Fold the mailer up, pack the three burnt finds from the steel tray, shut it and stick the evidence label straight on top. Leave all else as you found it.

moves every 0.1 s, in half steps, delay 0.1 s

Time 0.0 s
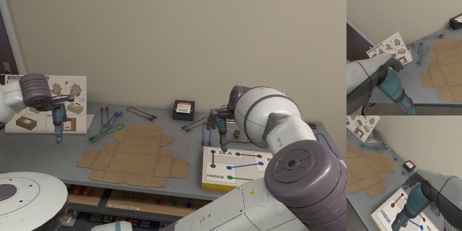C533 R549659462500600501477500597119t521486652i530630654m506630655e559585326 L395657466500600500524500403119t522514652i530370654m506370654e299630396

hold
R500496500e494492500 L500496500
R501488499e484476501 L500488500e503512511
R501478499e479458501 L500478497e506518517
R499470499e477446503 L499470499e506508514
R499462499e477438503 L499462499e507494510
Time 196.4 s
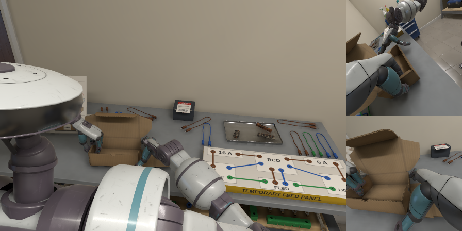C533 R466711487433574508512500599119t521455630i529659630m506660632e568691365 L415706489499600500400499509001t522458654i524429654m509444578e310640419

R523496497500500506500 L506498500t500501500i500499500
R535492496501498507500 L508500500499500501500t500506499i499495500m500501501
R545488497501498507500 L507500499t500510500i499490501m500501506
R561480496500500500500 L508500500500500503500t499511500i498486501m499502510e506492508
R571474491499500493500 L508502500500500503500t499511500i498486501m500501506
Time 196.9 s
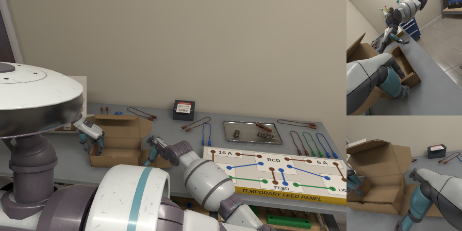C533 R477708486430571508512500599119t521455630i529659630m506660632e576686360 L417705489498600500400498508015t522467653i523418654m509445583e311640420

R578470490499500487500 L510500499500500503500t500511500i498487500m500499505
R575474490499500487500 L508502497500500503500t500511500i499488500m500498504
R548482494 L507500499500500503500t500511500i499489500m499500506
R518494499 L507502499500500503500t500511500i500489500
L506504500501500504500t500509500i500492500m500501503
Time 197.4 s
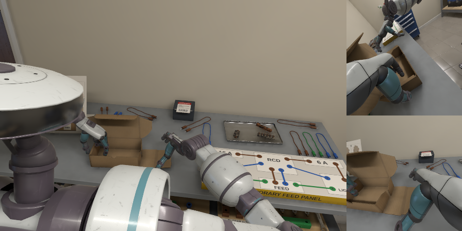C533 R492702484436576508512500599119t521455630i529659630m506660632e585677356 L419705489496600500400496508042t521484653i521398655m508445592e313639422

L506510500500500506500i500496500
L506516500501500507500t500503500
L507524499500500508500
L508526500500500506500
L508526500
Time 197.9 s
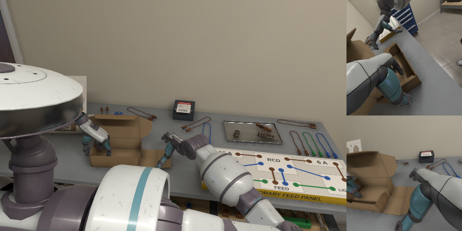C533 R492702484436576508512500599119t521455630i529659630m506660632e585677356 L420709489490599500401490508049t521489653i521395655m509445593e315640424

L511526500
L513530499
hold
L503530500i499492500
L500528500i500490500
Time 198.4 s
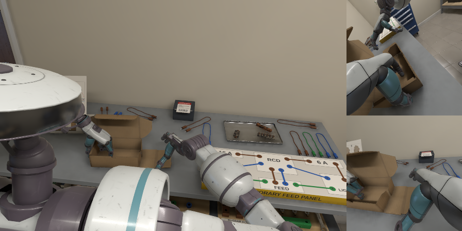C533 R492702483436576508512500599119t521455630i529659630m506660632e585677356 L423711489493600501401492508045t521489653i522402654m509445593e317642424

Li499488500
Li499486501
Li499485501
R501500507 Li499484500
Li499482500
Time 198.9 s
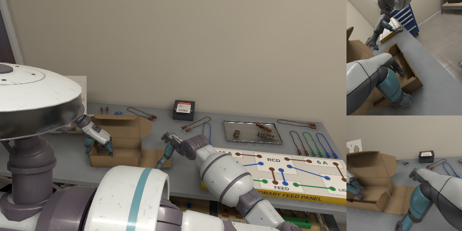C533 R492702483436576508512500599119t521455630i529659630m506660632e585677356 L423711489493600501401493508046t521489653i522401655m509445593e316642424

Li499481499
R501502504 Li499480499
Re504492504 Li499479499
L504528499i499479499
Rt500501501i500499502m500498500 Li499478499
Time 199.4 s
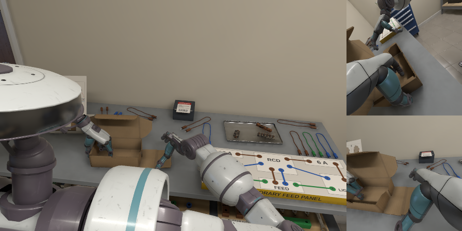C533 R492702484436576508512499599119t521455630i529659630m506660632e585676357 L422711489493600501401493508047t521489653i522398655m509445593e316642424

Rt500506507i497493509m500476508 Li499479498
Rt502515514i495485515m500431503
Rt499524518i493478517m501409480
Rt498524515i495479513m503427457
Rt500515508m501464461 Li500490499
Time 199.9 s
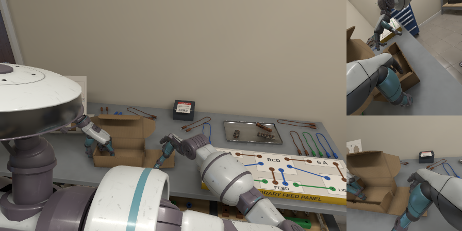C533 R492702484436576508512500599103t521479649i523638649m507566615e585676357 L423711489494600501401494508054t521489653i521385654m509445593e316643424

Rt501507503i499491504 Li500495499
R501502504m501497493 Li501502500
Rm501499497 Li501506501
Li501510502
Rm500500499 Li502513502
Li502516502m500501500
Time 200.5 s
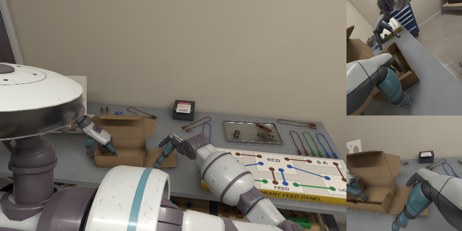C533 R492702484436576508512500599085t522486652i522627654m509555593e585676357 L423712489494600501401494508057t521490653i520379653m509445593e317643424

Li502518502
Li503520502
Li503522502
Li503524502
Li503525501
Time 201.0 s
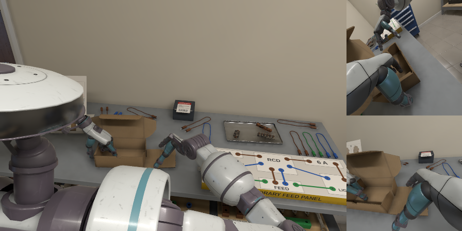C533 R492702484436576508512500599085t522486652i522627654m509555593e585676357 L424711489494600501401494508054t521490653i520385653m509446593e317643424

R503502506500494497500t500507502i500498501 Li503525501
R516496513500476489500t499510501i499494501 L489524500500498511500i503523500
R528490520501460482500t499513501i499491501 L490524501500496511500i503522500e504490507
R538486524504450479500t500511500i500490500 L494524503500494511500i503514500
R540490523504448479500t500510500i500491500 L499524501499494510500i502512500
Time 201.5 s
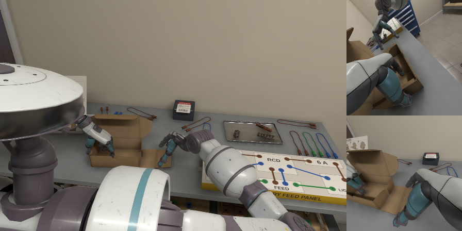C533 R495701485441581499496499600071t521496653i521620655m509555593e587671361 L424711489494600501400494507047t521490653i522400655m509446593e316642424

R537490520504448479500t500510500i500491500 L500524503499494510500i501510500
R534492517504450479500t500510499i500490500 L501524501t501497500i501507500
R528494514507450479500t500510493i500489494 L503522503500494508500t501495500i500504500
R520498511510450482500t502511486i502489488 L506522503500494508500t501494500i500502500
R508500508513450484500t502509484i501493489 L508522503501494510500t501492500i499500500
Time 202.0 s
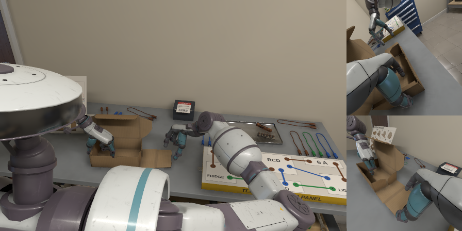C533 R506699488463591480451499587045t522513651i521603653m509555593e585664374 L425711489494600500400494502049t521494653i524404655m509446593e317642424

R504502507516450484500i501497492 L510520501500494511500t501491500i498497500
R503504506516448484500t501503495i500501500 L511522500499494510500t502490500i498495500
R507506504516450484500t499501499i501498495 L510524501500496508500t503490501i497493500
R506508503517450486500t500500499 L508528500t503490501i497492501
R504512504516452487500t500499500 L506530500t504489501i497490501
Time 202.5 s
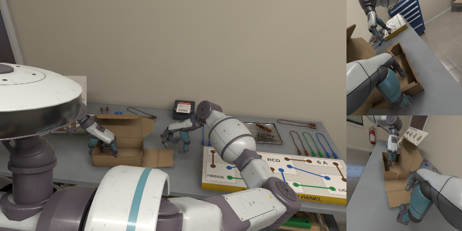C533 R508699489486597482416498555032t524523636i523596642m509555593e579662384 L427711489493600499400493498048t520493653i523404654m509446593e318642425

R500518508514460494500 Li497489500
R499526513513468501500e487504513 Li497488500
R496532516514472506500e486510508 L503532500t505491500i497487500
R494534517513472507500 Lt505491500i497486500
R494542517513474507500 Lt505491500i497485499
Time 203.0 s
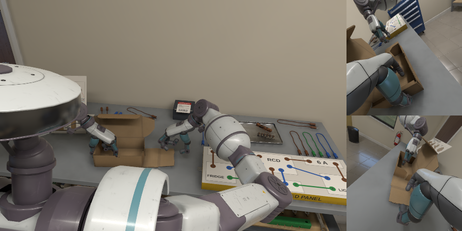C533 R508703491494600494402495521031t524522636i524594637m509555593e575662389 L428711489493600500400493499046t520490653i522401654m509446593e318642425

R496542516511476506500 Li497485499
R497526511507486504500 Li497484499
Lt503494500i497484500
Lt503496500i498485500
Lt502498500i498485499
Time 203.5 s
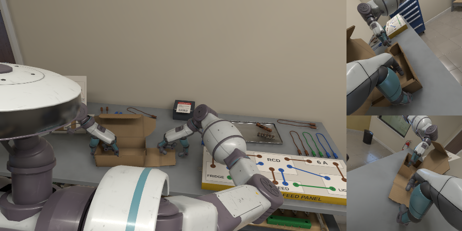C533 R507710493490599501401490504031t524522636i524594637m509555593e571666391 L428711489494600500400494499043t523484653i520395654m509446593e318642425

Lt501500500
Lt500501500i500487499
R503506506 Lt499503500
R503508506 Lt497505500
Lt497505500
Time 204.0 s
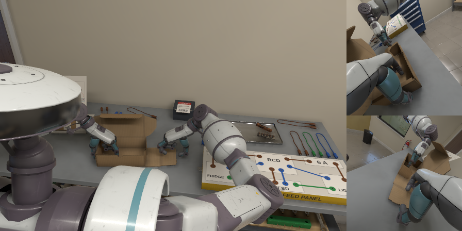C533 R507710493490599501401490504031t524522636i524594637m509555593e571666391 L428711489494600500400494498044t524484653i520394654m509446593e318642425

Li500487499
hold
hold
R503512514500496500500
R504522530500492500500 Li500488499
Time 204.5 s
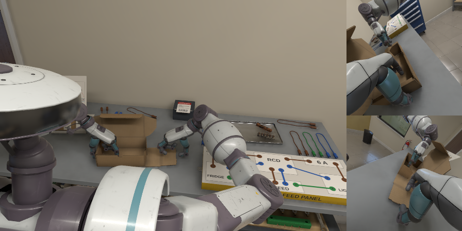C533 R507711494490599501401490503031t524522636i524594637m509555593e570666392 L428711489494600500400494498049t521489653i521394655m509446593e318642425

R503530531499492501500
R501534521
R501528510499500499500 Li500488500
R501514504
hold
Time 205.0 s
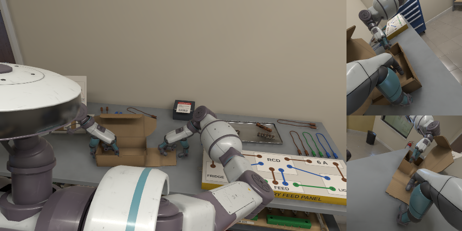C533 R507716498490599500401490500031t524523635i524594637m509555593e565667396 L428711489494600500400494498049t521489653i521394655m509446593e318642425

Rt500499501 L503532500
hold
R499510504
R492510503t500499502
R486508503 Li501488499
R483510503
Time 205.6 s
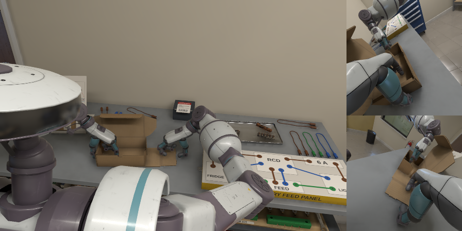C533 R506716498491600500400491500031t524522635i524594637m509555593e565667396 L428711489494600500400494498049t521489653i521395655m509446593e318642425

R484510504t500499501
R486510503
R486506503
R489502503
R490496501 Li500488499
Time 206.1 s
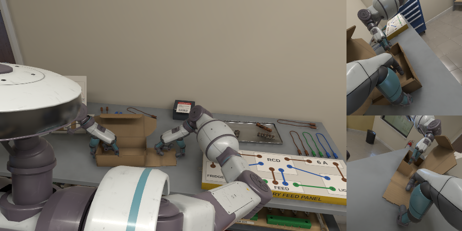C533 R503715498491600500400491500033t523520637i524594637m509555593e564667396 L428711489494600500400494497049t521489653i522395655m509446593e318642425

R492490503t501502499e504492501 Li500488499
R492482503t501503499
R489478503t501504498
R484476501t500505498
R482474501
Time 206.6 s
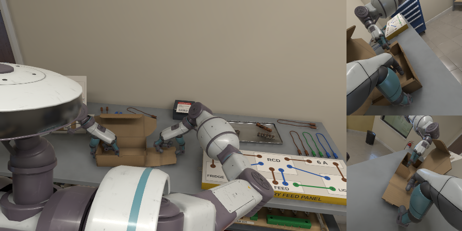C533 R502710498490600500400490500034t523519637i524594637m509555593e565665397 L428711489494600500400494498048t521489653i522395654m509446593e318642425

R476474501t501506497
R470474501
R473482501t501505497
R483496503 Li499487499
hold
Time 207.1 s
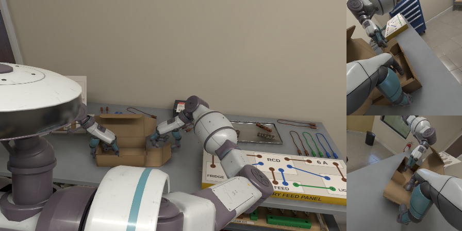C533 R498703498491600500400491500030t524524635i524594637m509555593e565664399 L428711489494600500400494497049t521489653i522394654m509446593e318642425

hold
R499506501500500503500
R513502501500500508500t501501500 Li500488500
R531500500499500513500t501500501
R542516503499500516500
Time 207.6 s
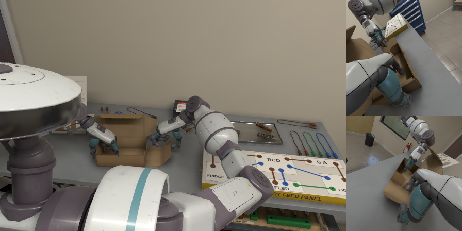C533 R500702498486599500401486500030t524524634i524594637m509555593e566664397 L428711489494600500400494498049t521489653i521394655m509446593e318642425

R541538507500500517500t500500501
R531550508500500517500t500499501
R518550507500500517500t499498501e493520490 Li500489499
R504538504500500514500
R492526503499500510500
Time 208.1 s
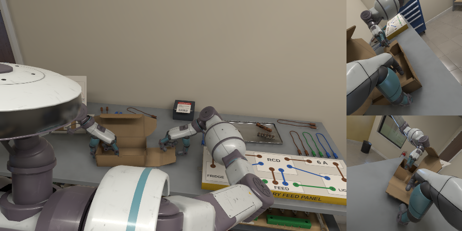C533 R506712498471596501404471500031t524523636i524594637m509555593e565670394 L428711489494600500400494498049t521489653i521394655m509446593e318642425

R477516503499500507500
R467504504
R463496503500500503500
R466492503500500503500
R472484503
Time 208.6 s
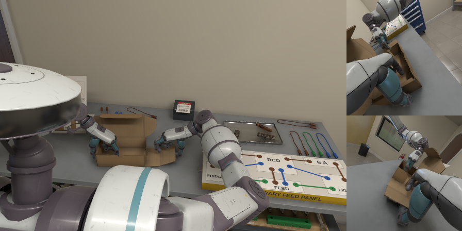C533 R498712498467594500406467500032t524522636i524594637m509555593e562672394 L428711489494600500400494498049t521489653i521394654m509446593e318642425

R475474503
R475468503
R470466501
R466464500499500499500t500501499e504488507
R465466496500500494500e506484508
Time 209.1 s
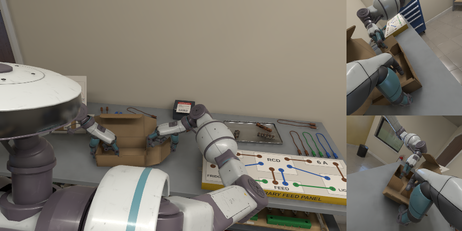C533 R490702497467594500406467500032t523522636i524594637m509555593e562671396 L428711489494600500400494498049t521489653i521395654m509446593e318642425

R460470492499500490500e506484508
R458476489499500487500
R456480490500500483500 Li499489500
R455484492500500483500
R455488492499500484500t501500500
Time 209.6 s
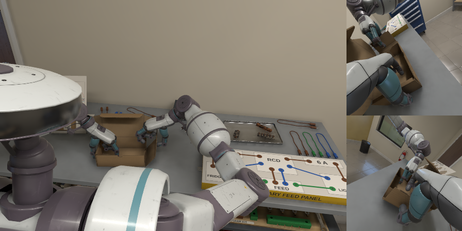C533 R480695494479598501402479500031t523522635i524594637m509555593e562667399 L428711489494600500400494498049t521489653i521395655m509446593e318642425

R460494494499500487500
R484502501500500492500
R514508506
R544514510500500497500 Li500489499
R562518511499500496500
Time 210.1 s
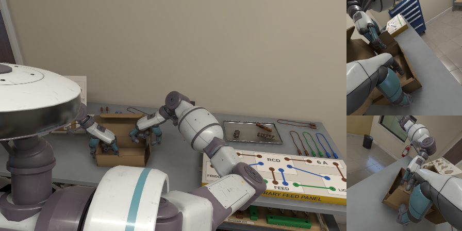C533 R478695493488599500401488500032t524522635i524594637m509555593e561664401 L428711489494600500400494498049t521489653i521394655m509446593e318642425

R572512513
R576504508e531484483
R572494504500500497500
R562482500
R541458493499500496500
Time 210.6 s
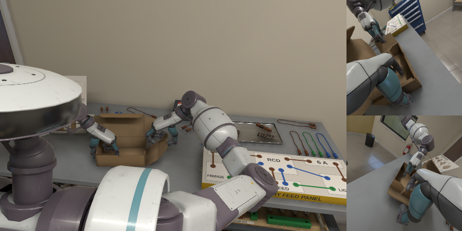C533 R497693494490600501400490500031t524522635i524594637m509555593e569660397 L428711489494600500400494498049t521489653i521395655m509446593e318642425

R520440489499500493500
R506454494
hold
hold
hold
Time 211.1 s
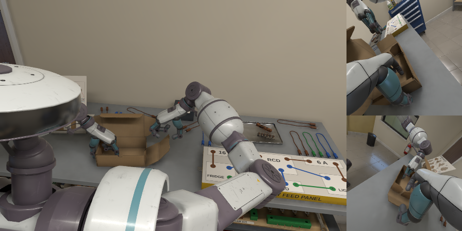C533 R499684491493600500400493500031t524522635i524594637m509555593e571656397 L428711489494600500400494498049t521489653i521394654m509446593e318642425

hold
Rt500498504i499504506
Rt500488513i497516514
Rt500476517i497527515
R501504504t498471512i499525509 Li500490500
Rt500477503i501513502
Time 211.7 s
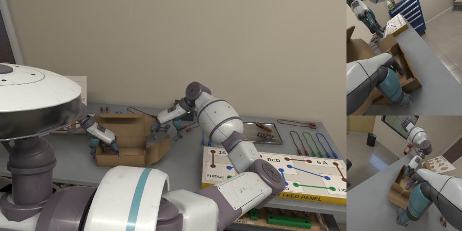C533 R499684492493600500400493500062t524504652i520618653m509555593e571656397 L428711489494600500400494498049t521489653i521394654m509446593e318642425

Rt498488499i501507499
hold
hold
hold
R507502507499500499500t499502501i500497501
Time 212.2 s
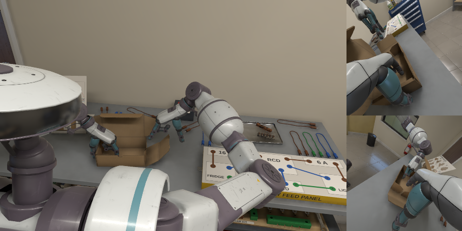C533 R499684491493600500400493500085t522486652i521629653m509555593e571656397 L428711489494600500400494498049t521489653i521395655m509446593e318642425

R513500507500500497500t500506501i500493501
R517500506500500497500t500509501i500490501
R520500506500500497500t500511501i500490501
R520500508499502496500t500511500i500490500
R520500508i500490500
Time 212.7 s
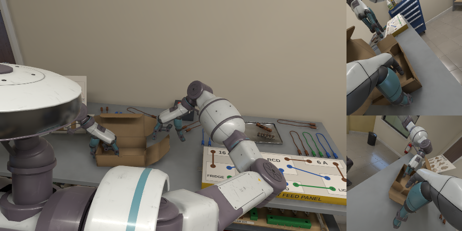C533 R502684492495600500400495500071t522495653i522618655m509555593e572655397 L428711489494600500400494498049t521489653i521395655m509446593e318642425

R518502507500500497500i500490500 Li500489499
R520502506500500497500t500501498i500490500
R520500506499500496500t500505500i500489500
R520500508499500496500t500508500i500489500
R518502507t499510500i500489500
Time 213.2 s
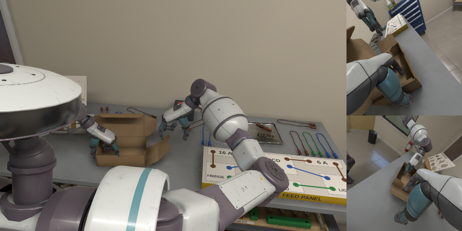C533 R508682492499600500400499501051t522506653i522599655m509555593e573653397 L428711489494600500400494498049t521489653i521394654m509446593e318642425

R518502507500500497500t499511500i500495500e507488499
R518502507499500496500t499511500i500496500
R518502507499500496500t500511500 Li500490500
R518508507500500497500t501501500i501496500
R518510507500500497500t501509499i502487498m500500497
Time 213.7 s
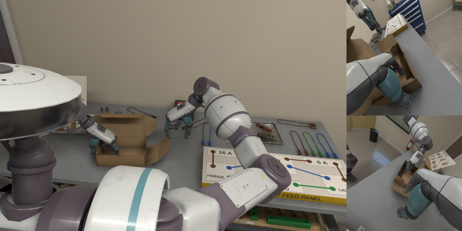C533 R513682493502600500400502501030t521522653i522591655m509555593e575651396 L428711489494600500400494498049t521489653i521394654m509446593e318642425

R520512506499500496500t500501500i500499500m500499500
R518514507500500494500t500504500i499504500m500500501
R517520506500500494500
R513524504
R508518506
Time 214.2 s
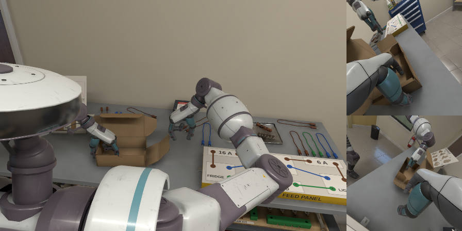C533 R517684494506600500400506501026t522525653i522589654m509554593e575650396 L428711489494600500400494498049t521489653i521395655m509446593e318642425

R504508504499500499500
R501504504
hold
R501506504500500503500
R507512504500500514500
